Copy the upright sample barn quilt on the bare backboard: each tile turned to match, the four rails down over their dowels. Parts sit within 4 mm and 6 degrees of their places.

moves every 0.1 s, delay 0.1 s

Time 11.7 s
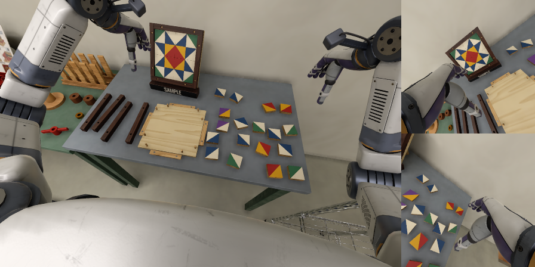C556 R588580345500600500519500598096t515488623i521606624m504606625r487607622l472604602e607597277 L452574374500600500481500402096t515512623i521394624m504394625r488393622l472396602e391571310 E511557

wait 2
Li501500500r500511501l500502501
Li502500500m501500500r500542494l502524507
Li502500500m502500500r502563467l506554496
Lr503549448l507560468
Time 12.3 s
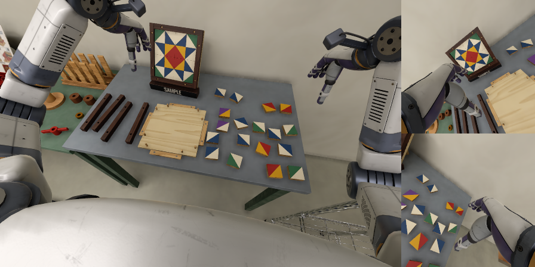C556 R588580345500600500519500598096t515488623i521606624m504606625r487607622l472604602e607597277 L452574374500600500481500402096t515512623i523395624m505394625r487425619l473412608e391571310 E511557

Ll505537455
Ll501510466
Ll500500486
Lt500499500i501501500m500501500r500500495l500499494
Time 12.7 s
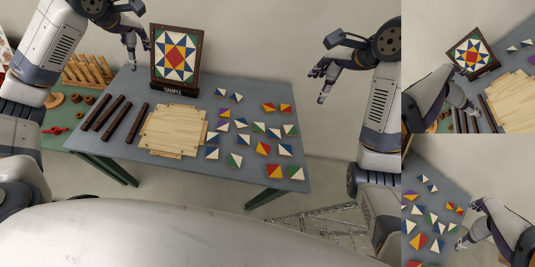C556 R588580345500600500519500598096t515488623i521606624m504606625r487607622l472604602e607597277 L452574374500600500481500402096t515512623i523394624m506394625r490460571l479462564e391571310 E511557

L498504500500505500500t500488501i500515501m500512500
L496510500500512500500i500515501
L491519499500518500500t500486501i500513500m500512500
L488526499500520500500t500488500i500511500m500512500
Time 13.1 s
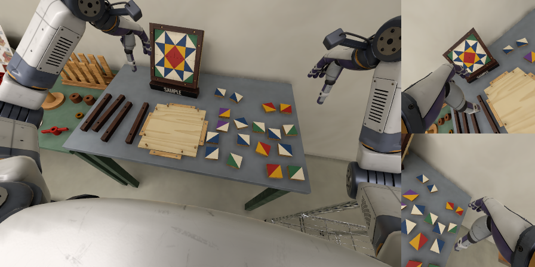C556 R588580345500600500519500598096t515488623i521606624m504606625r487607622l472604602e606597277 L451576374500600500471500404079t515501624i523409625m506405625r490460566l479461560e389572308 E511557

L485532498500520500500t500487500i500512500m500512500
L483537498500520499500t500488500i500512500m500512500
L481540498500520499500t500489500i500505500m500512500
L479543498500520500500t500497500i500505500m500505500
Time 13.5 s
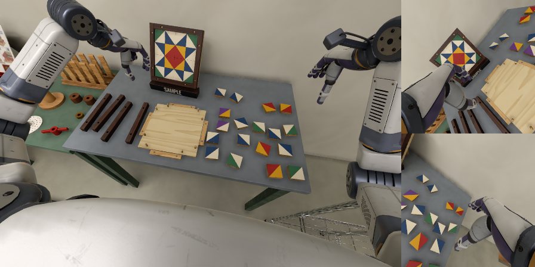C556 R588580345500600500519500598096t515488623i521606624m504606625r487607622l472604602e606597277 L445589373500600500446500416049t515486624i523423625m506420625r490460566l479461560e382575299 E511557

L478542498500520500500t500498500m500505500
L477543498500521500500t500497500
L476541499500521500500t500491499i500504500m500505499r500499499l500500499
L474541498500520500500t500499500i500501500m500501500r500499500l501500500
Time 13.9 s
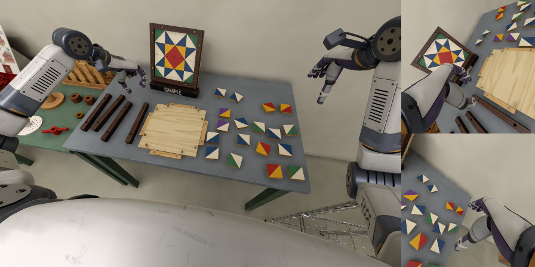C556 R588580345500600500519500598096t515488623i521606624m504606625r487607622l472604602e607597277 L436606373500600500425500434039t515481624i523427625m506427625r490460566l479461560e378577291 E511557

L473540498500520500500t500501500i500499500
L471540497500520500500t500502500
L470538497501521500500
L467536497501521500500
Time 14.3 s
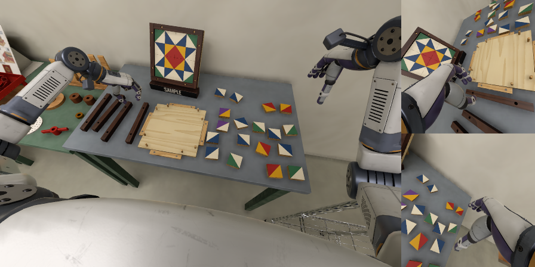C556 R588580345500600500519500598096t515488623i521606624m504606625r487607622l472604602e607597277 L426621372500600499410500456038t515480624i523427625m506427625r490459566l479461560e377580288 E511557

L465533497500521500500
L463530497500520501500
L462524497500520501500
L462518497500521501500
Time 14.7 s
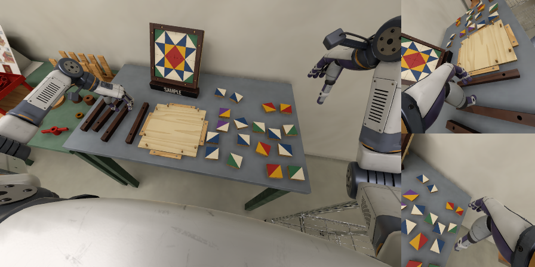C556 R588580345500600500519500598096t515488623i521606624m504606625r487607622l472604602e607597277 L412634371500600500402500482038t515479624i523426625m506427625r490459566l479461560e380584289 E511557

L468513497500521500500
L475511497500521500500
L484512499500521501500
L492514500500520501500
